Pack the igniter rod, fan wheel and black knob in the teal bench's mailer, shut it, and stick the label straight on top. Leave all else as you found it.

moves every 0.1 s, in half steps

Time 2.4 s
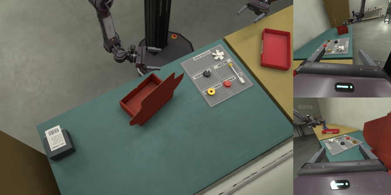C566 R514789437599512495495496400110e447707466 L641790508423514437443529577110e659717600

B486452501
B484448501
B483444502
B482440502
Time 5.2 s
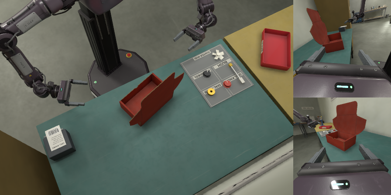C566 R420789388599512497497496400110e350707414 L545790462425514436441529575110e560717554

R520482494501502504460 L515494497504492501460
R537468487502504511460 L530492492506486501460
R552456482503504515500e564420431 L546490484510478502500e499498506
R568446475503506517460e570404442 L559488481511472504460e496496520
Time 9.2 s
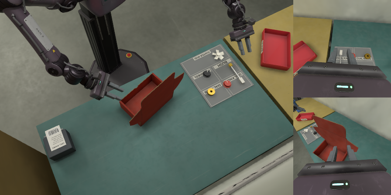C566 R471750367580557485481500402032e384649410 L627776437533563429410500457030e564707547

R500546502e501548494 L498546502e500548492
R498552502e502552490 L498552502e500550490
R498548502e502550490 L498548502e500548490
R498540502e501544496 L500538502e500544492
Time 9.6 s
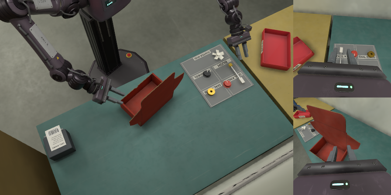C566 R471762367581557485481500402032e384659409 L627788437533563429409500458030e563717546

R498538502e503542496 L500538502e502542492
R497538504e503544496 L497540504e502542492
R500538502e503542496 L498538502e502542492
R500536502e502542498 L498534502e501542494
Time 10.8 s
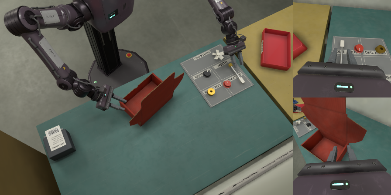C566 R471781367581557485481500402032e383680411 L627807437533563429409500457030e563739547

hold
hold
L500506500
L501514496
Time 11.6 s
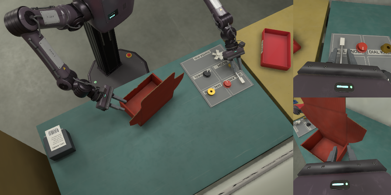C566 R471781367580557485481500402032e384680410 L628817434533563430409500457030e563743541

L502536492
L501524496
L500514498
L500506500
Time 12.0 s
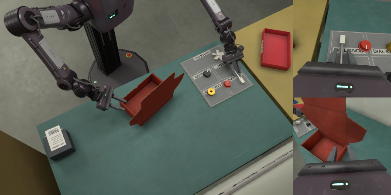C566 R471781367581557485481500402032e383680410 L628822433533563430409500458030e563746537

L498502502
L498500502
hold
L498498502500500500491
hold
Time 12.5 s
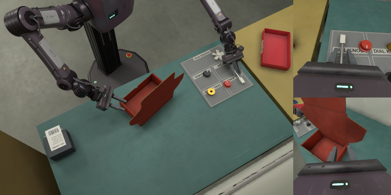C566 R471781367581557485481500402032e383680410 L628822433533563430409500457030e563746537

hold
hold
L500498502500500500491
hold
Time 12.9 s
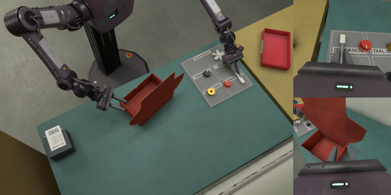C566 R471781367581557485481500402032e383680410 L628822433533563430410500457015e563746537

L498498500500500500494
hold
L498498502500500500496
hold
L498496502500500500496
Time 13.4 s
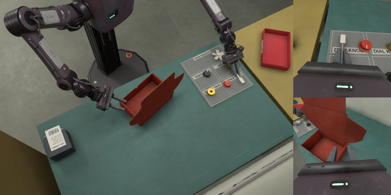C566 R471781367581557485481500402032e383680410 L628822433533564430410500457010e563746537

L498492502
L498484502
L497468506
L492454511
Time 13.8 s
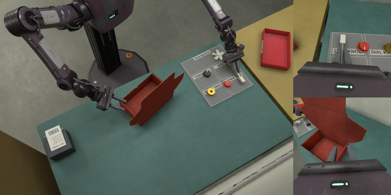C566 R471781367581557485481500402032e383680410 L628818433533564430410500457010e563745538

L482442519
L474436528
L464436538
L454442546
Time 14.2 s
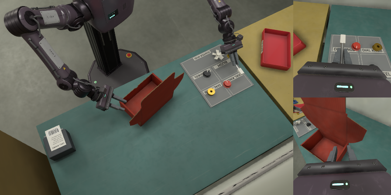C566 R471781367581557485481500402032e383680410 L621805440533564430410500457010e563738550

L449450553
L447458555
L449462551
L457468545
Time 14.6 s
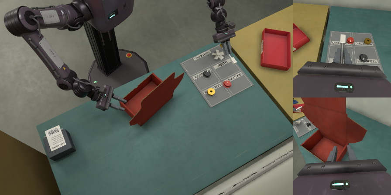C566 R471781367581557485481500402032e384680410 L611795451533563430410500457010e559734566

L470478531
L480486519
L490492508
hold
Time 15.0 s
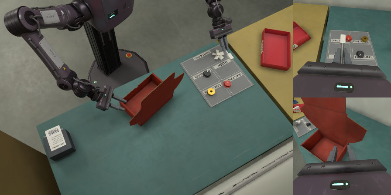C566 R471781367580557485481500402032e384680410 L607793455533564430410500457010e556733572

hold
B500499500
B497492500
B492480500
B486466501
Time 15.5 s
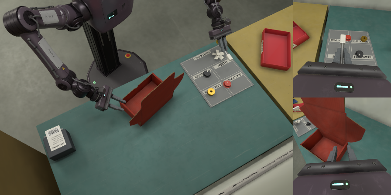C566 R469781366580558485481500402032e380680409 L605794454532564430410499457010e553733571

B482454501
B480448501
B480447501
B481451501
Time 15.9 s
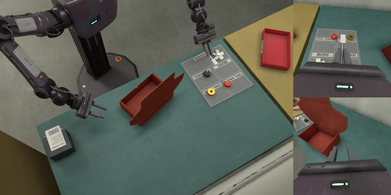C566 R445781356581557485482500402032e359680400 L581792444533563430410500457010e531733562

B484459501
B488470500
B494484500
hold
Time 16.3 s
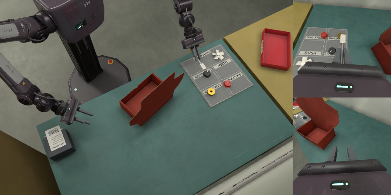C566 R432781350581557485482500402032e345680393 L568793439533564430410500457010e517733556

hold
hold
hold
hold
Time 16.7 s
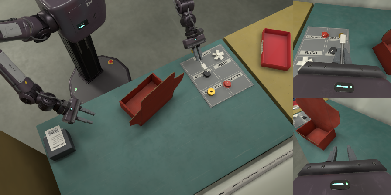C566 R434781351580558485482500402032e346680394 L570794440533564430410499457010e518733556

hold
hold
hold
hold
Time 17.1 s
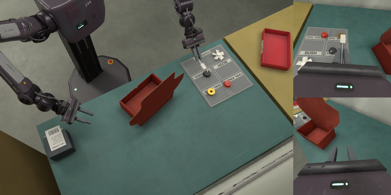C566 R433781351581557485482500402032e346680394 L569793439533564430410500457010e518733556

hold
L488498498500504500500
L475498493500508500500
L456498487500516500500
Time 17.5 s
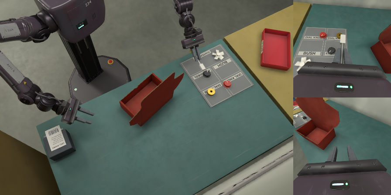C566 R433781351581557485482500402032e346680394 L567793438531564429409500460010e518733556

L438500482500524500500
L423500477500530500500
L412500473500534500500
L408500472500536500500
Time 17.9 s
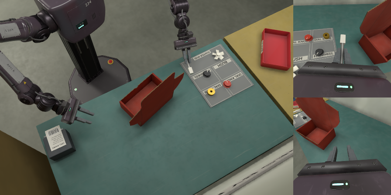C566 R433781351581557485482500402032e346680394 L551793433515564425402500480010e518733556

L410502470500536500500
L413502465500536500500
L418500460500536500500
L424500453500536500500e523500445
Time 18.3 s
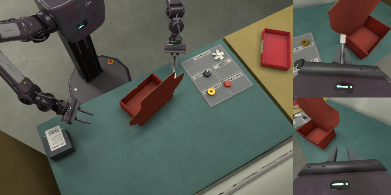C566 R433781351581557485482500402032e346680394 L532794425494564423400500507010e520734551

L427500445500536500500e526496432
L430500442500536500500
L432502442500536500500
L432502442500536500500
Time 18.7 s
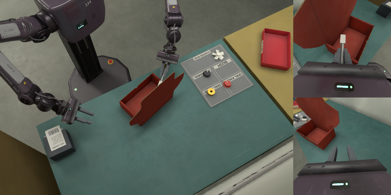C566 R433781351581557485482500402032e346680393 L517795412473564428406500535010e524734536

L432500442500536500500
L434500442500534498500
L434500442500534498500
L435502445500534500500
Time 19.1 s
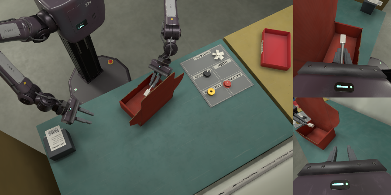C566 R433781351581557485482500402032e346680393 L502795399456565438419500558010e525734517

L441510450500532500500
L451524460500524500500
L463540470500516500500
L475560481500508500500
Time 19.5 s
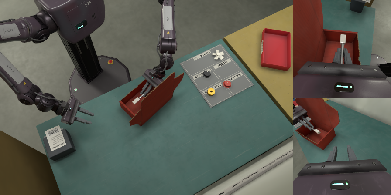C566 R433781350581557485482500402032e346680394 L491801389444565448432500573010e522736501

L486572489500504500500
L491570494
L493564497
L496550499
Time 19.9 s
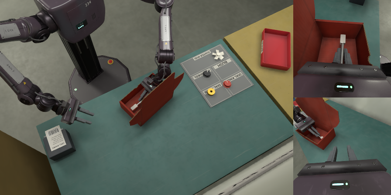C566 R433781351581557485482500402032e346680394 L489815387443565449433500574010e519743495

L498534502
L499520504
L500510502
hold
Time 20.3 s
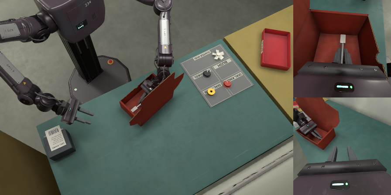C566 R433781351581557485482500402032e345680394 L488822387444565449433500574010e518745493

hold
hold
L499498504500500500515
hold
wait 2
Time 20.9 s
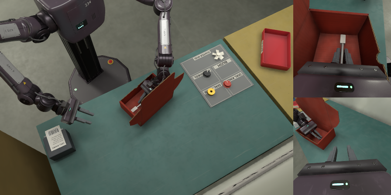C566 R433781351581557485482500402032e345680394 L488822387444565449433500574021e518746493

hold
hold
L500494502
L502488502
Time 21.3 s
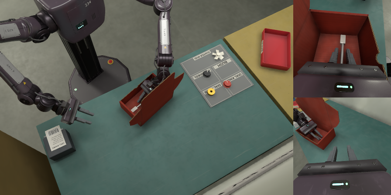C566 R433781351581557485482500402032e345680394 L488822386444565449433500574025e518745493

L501472504
L503450507
L508430510
L511414514498498500500
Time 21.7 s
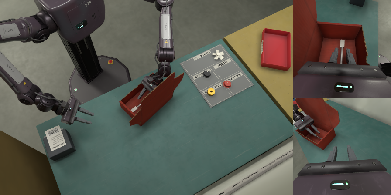C566 R433781351581557485482500402032e345680394 L489810388444565449433500574025e520741496

L520414522500494500540
L533428531500488500540
L547450542500480500540
L561472553500472500540
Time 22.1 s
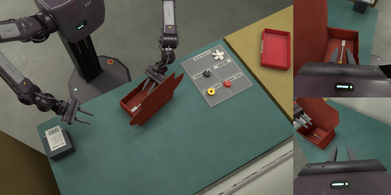C566 R433781351581557485482500402032e345680394 L498796395451565442424500565031e524734508

L570488560500468500540
L573496565500464502540
L575498566500462500536e502498584
L575498566500464500500
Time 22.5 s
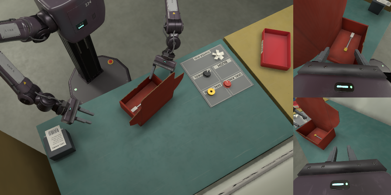C566 R433781351581557485482500402032e345680393 L514795409468565431409500542088e525734528

L575498564500464500500
L577500564500462500500
L580504562502462500500
L582506559502464500500
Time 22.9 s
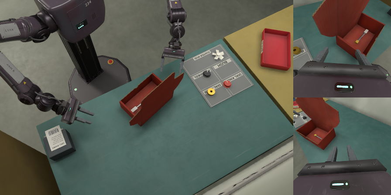C566 R433781351581557485482500402032e346680394 L532796422489566426401500515089e522734545

L585508553500464500500
L588510552500464500500
L588512552500462500500
L588512552500462498500
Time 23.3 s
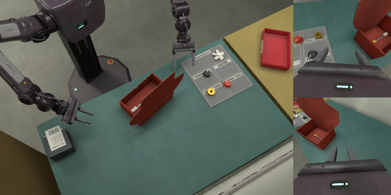C566 R433781351581557485482500402032e346680393 L551798434510566425401499486089e519735554

L588514552500462500500
L588512552500464500500
L585512553502464500500
L585510553500462500500e499496504
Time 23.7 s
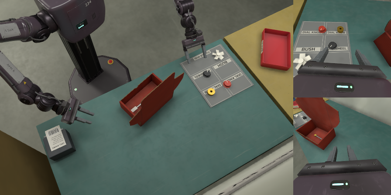C566 R433781351581557485482500402032e346680393 L571801445530566431409499460089e517735558

L585510553500462498500
L587510554500462498500
L585512555502462500500
L583512555502464500500
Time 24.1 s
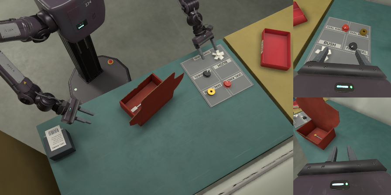C566 R433781351581557485482500402032e346680394 L588804455546567441422500438089e517735557

L579512552500466500500
L570510548500468500500
L554506537500474500500
L534502525500484498500
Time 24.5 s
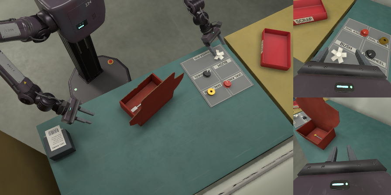C566 R433781351581557485482500402032e346680394 L604807466559567454439499421089e518736555

L518500514500492498500
hold
hold
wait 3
L496496499
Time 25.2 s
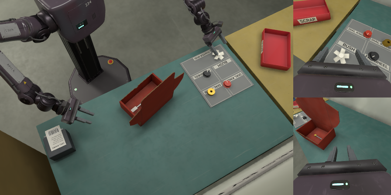C566 R433781351581557485482500402032e345680394 L606807467560567456441500419089e519736554

hold
hold
hold
L500506500
L502514498
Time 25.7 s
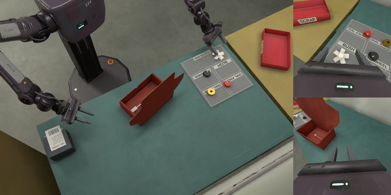C566 R433781351581557485482500402032e346680394 L606807467560567456441500419089e519737554

L505528495
L507538493
L507544493e512510468
L507542493e510510469
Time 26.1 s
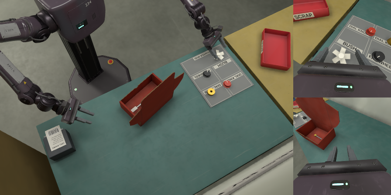C566 R433781351581557485482500402032e346680394 L608816465560567456441500419089e520739549

L505532493
L500526498
L500512500
L500506500
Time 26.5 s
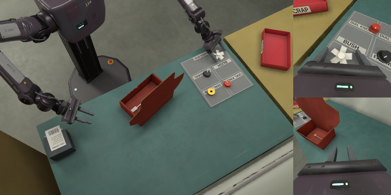C566 R433781351581557485482500402032e346680394 L609821464560567456441500419089e521741546

hold
hold
L498498502500498500496
hold
